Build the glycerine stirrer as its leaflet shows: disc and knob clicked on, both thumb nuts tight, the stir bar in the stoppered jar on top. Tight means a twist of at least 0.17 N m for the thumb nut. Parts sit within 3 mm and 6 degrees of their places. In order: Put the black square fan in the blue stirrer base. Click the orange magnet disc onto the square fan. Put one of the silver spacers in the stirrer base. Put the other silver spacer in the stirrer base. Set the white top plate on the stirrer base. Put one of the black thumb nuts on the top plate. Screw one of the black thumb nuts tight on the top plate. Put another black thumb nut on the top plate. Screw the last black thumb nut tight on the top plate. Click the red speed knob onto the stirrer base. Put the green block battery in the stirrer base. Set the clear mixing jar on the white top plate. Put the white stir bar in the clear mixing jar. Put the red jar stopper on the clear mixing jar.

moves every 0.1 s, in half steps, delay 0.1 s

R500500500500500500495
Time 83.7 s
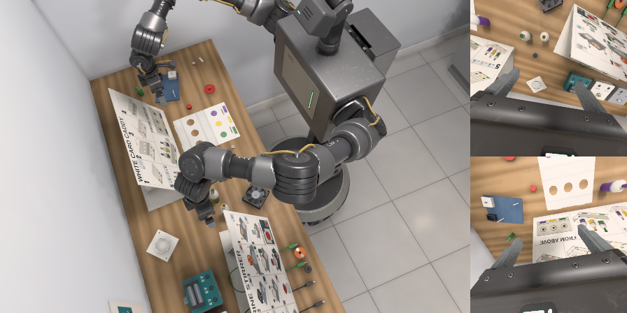C565 R411777451500600500543500410110e441693503 L460765333500600500543500410110e522685327

L512492503500508500500
L527478508500520500500
L556472517500538500500
L584478523500554500500
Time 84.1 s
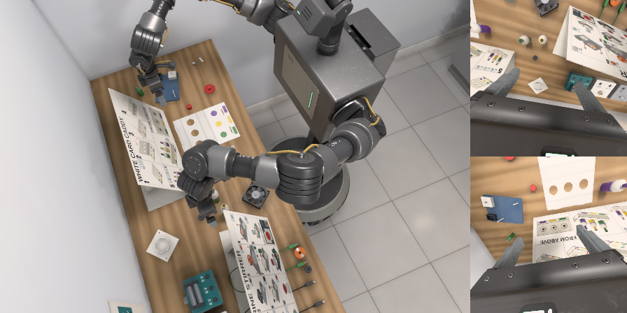C565 R410777451500600500543500410105e441693503 L465762334500600500530500405110e527681325

L606494529500562500500e583472459
L613508532500562500500
L615524533501562498500
L610536533501562498500
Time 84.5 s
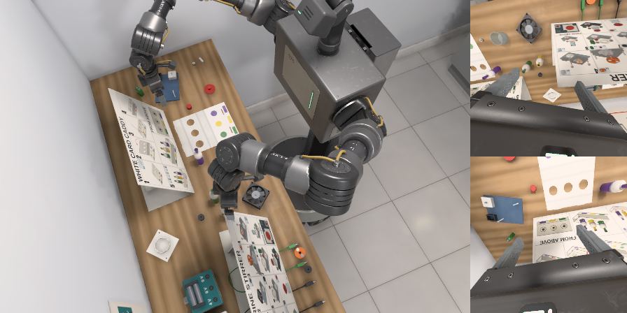C565 R411777451500600500543500410105e441693503 L484762340499600499493499400110e539678318

L599554530501558498500e548516463
L586570524501554498500e526524468
L564574518501542498500
R500500500 L537566510501524498500
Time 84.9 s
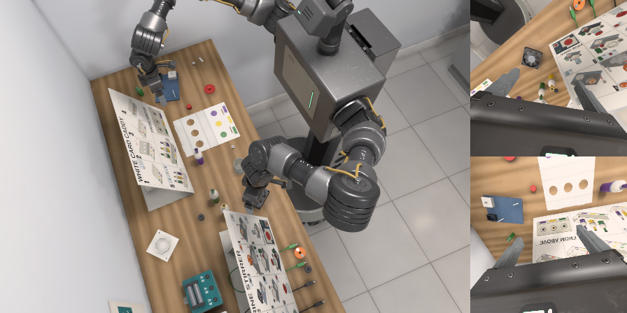C565 R411777451500600500543500410105e441693503 L504776345499600499452499412110e549682309

L515544505501510498500
L504520502
hold
hold
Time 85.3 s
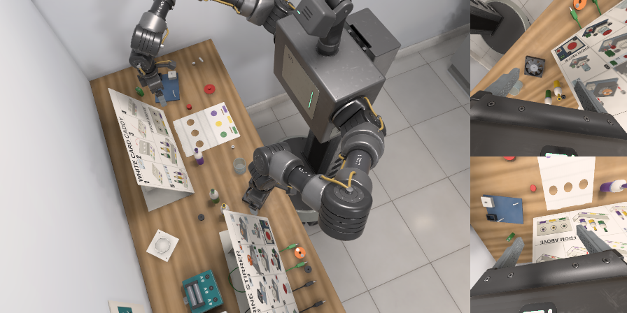C565 R411777451500600500543500410105e441693503 L506782346500600500448500415110e547686307

hold
R500498500 L500498500
R500490500e500492500 L500490500e502490501
R500476500e500476500 L500476500e502476501
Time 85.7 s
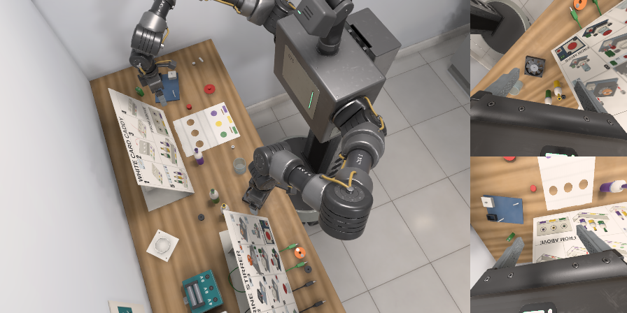C565 R411776451500600500543500410105e441692503 L506781346500600500448500415110e547685307

R500460500e500462500 L502460501e503460499
R502448501e503452499 L502448501e504452500
R502446501e503452499 L502446501e506450501
R500450500e503454499 L500450500e504454502
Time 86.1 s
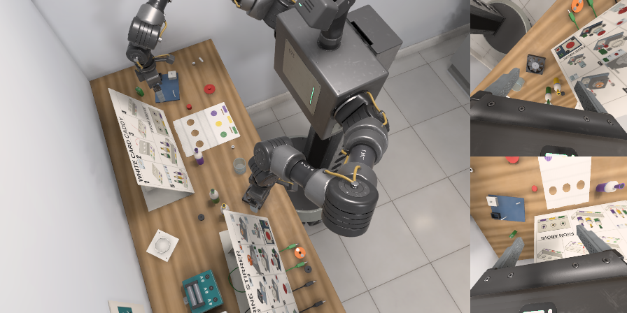C565 R411767451500600500543500410105e441683503 L506771346500600500448500415110e548676308

R500456500e500458500 L500456500e502458501
R500462500e498460499 L498462499e498460499
R500460500e498458499 L500460500e498458499
R500458500e500456500 L500458500e500456500
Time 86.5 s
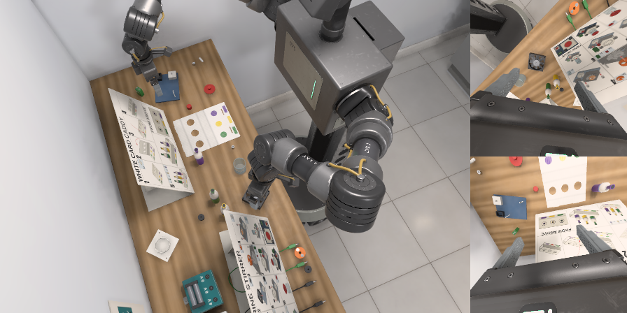C565 R411758451500600500543500410105e441675503 L506763346500600500448500415110e548668308

R500456500e500456500 L500456500e503456499
R502458501e500460500 L500460500e500460500
R500466500e497464501 L500466500e496464498
R500482500e496474500 L500482500e493476497
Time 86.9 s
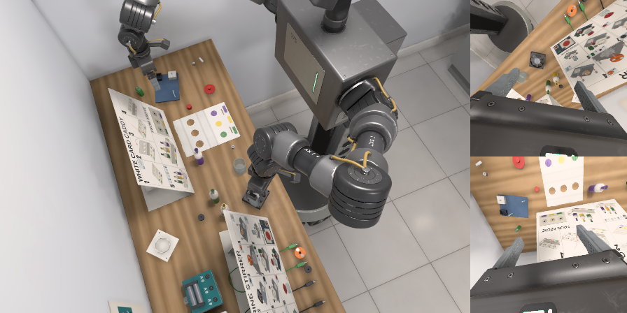C565 R411750451500600500543500410105e441666503 L506755346500600500448500415110e548660308

Le495490497
hold
hold
hold
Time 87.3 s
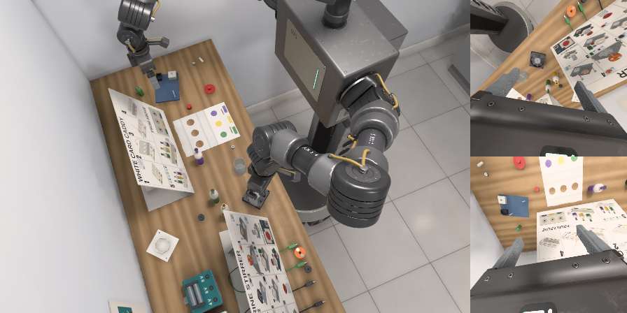C565 R411750451500600500543500410105e441665503 L506754346500600500448500415110e547658307

hold
B500500501
B499500507
B498500517
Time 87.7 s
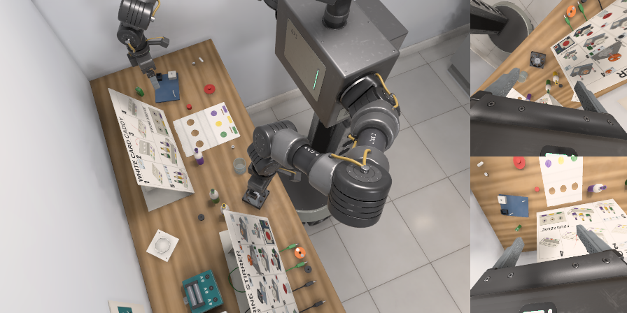C565 R411750450500600500543500410105e441665502 L507754346500600500449500414110e548658307

B497500529
L505500498 B495500540
R503498495 B494500549
B493500558
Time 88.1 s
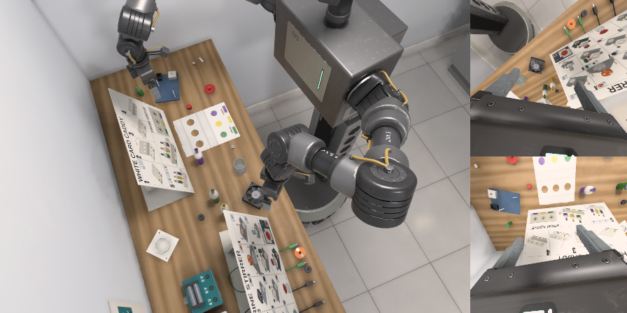C565 R413750433500600500553500415105e437665489 L520754340500600500458500409110e565658307

R504498498 L503498499 B492500565
B491499571
B491499577
R501498498 B490499580
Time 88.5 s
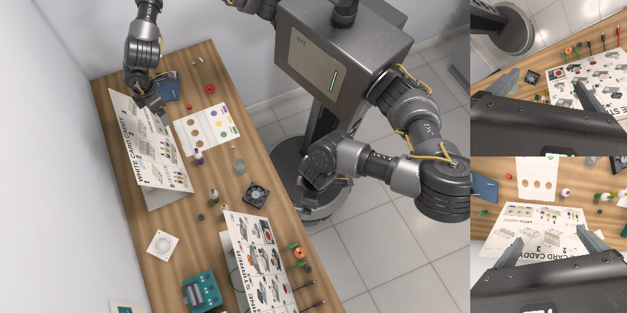C565 R422750404500600500569500428105e434665463 L546754334500600500478500403110e597658311

L503500500 B490499581
L503500500 B490499582
B490499581
B490499578
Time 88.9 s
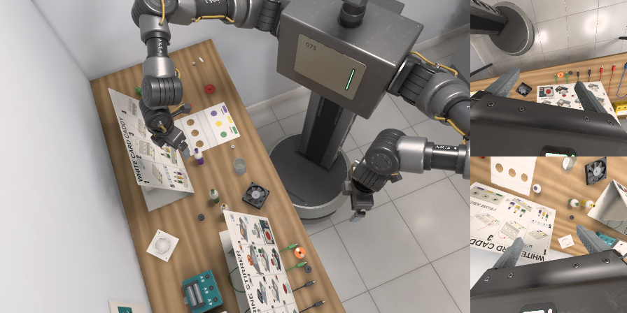C565 R441750371500600500584500446105e439665432 L578754334500600500502500400110e633658324

B491499572
B492499568
R499500503 B493499560
B494499553
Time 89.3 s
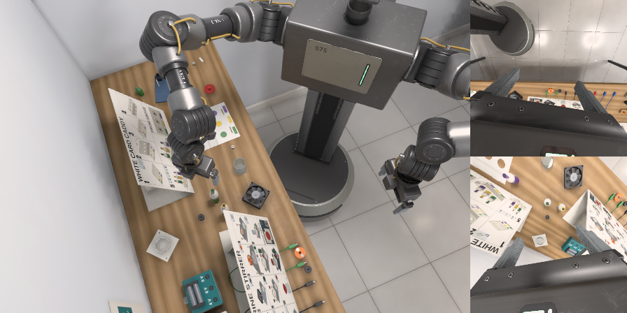C565 R462749349500600500593500464105e447665408 L603754340500600500522500402110e659658341

R496500501 B495500543
L496498501 B496500533
B497500523
R497500503 L496500499 B499500513
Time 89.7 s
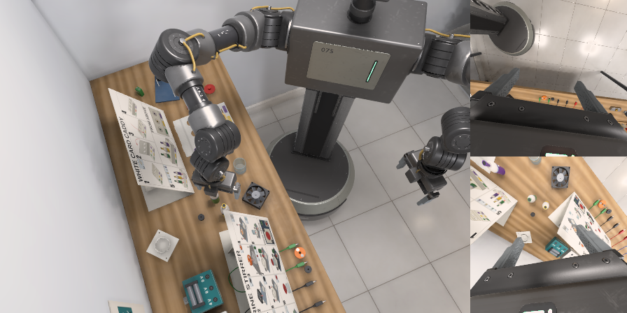C565 R473749340500600500596500473105e452665398 L615754345500600500531500405110e670658350

L496500499
R496500501
hold
hold
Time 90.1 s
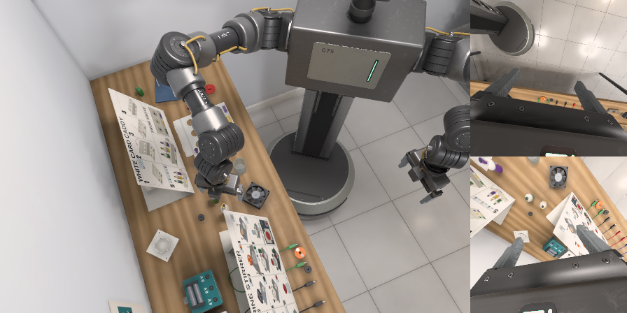C565 R474750339500600500597500475105e454665396 L616754345500600500532500405110e672658352

hold
hold
hold
hold
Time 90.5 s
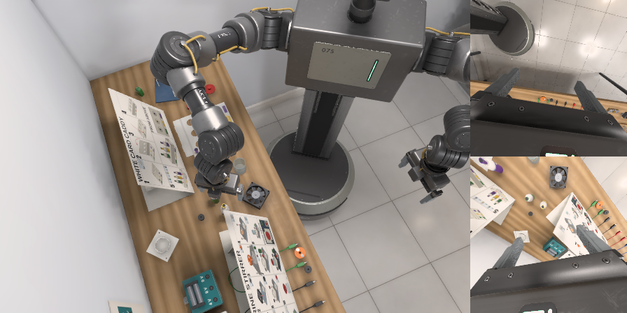C565 R475749339500600500597500475105e454665396 L616754345500600500532500405110e672658352

R508518508500488500500
R519538518500474500500
R529564529500458500500
R535580536500448500500
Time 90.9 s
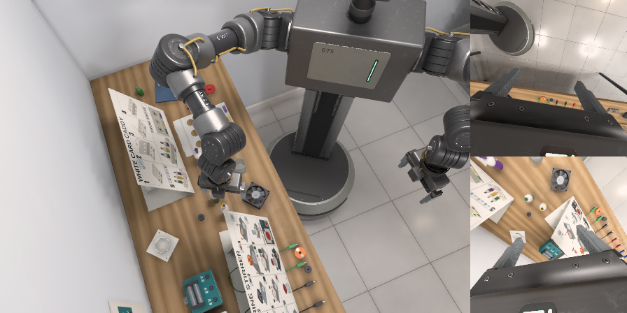C565 R478757342500600500600500491105e452668395 L616754345500600500532500405110e672658352

R537592538500444500500e490540486
R539600537500444500500e495544481
R539600535500446500500e501548475
R539600537499446498500
